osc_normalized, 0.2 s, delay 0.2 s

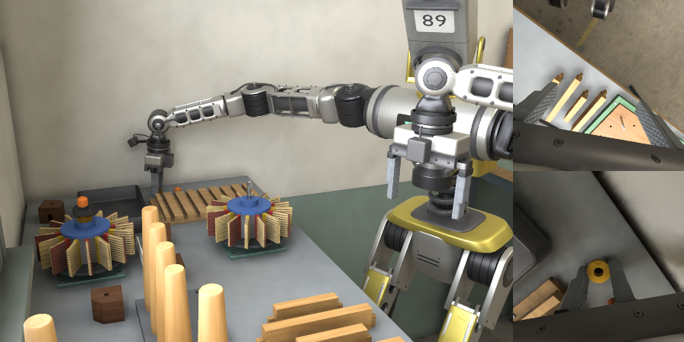R 332 -717 14, 6 -7 -100, -77 -64 0, 29. L 369 164 247, 0 0 -100, 0 100 0, 110. Base. Camera 1144 577 585, -65 -69 -32, -73 69 0

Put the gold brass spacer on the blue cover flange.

[0.006, 0.153, 0.156, 0.000, 0.000, 0.000, 0.65, 0.000, 0.000, 0.000, 0.000, 0.000, 0.000, -1.00, 0.000, 0.000, 0.000]
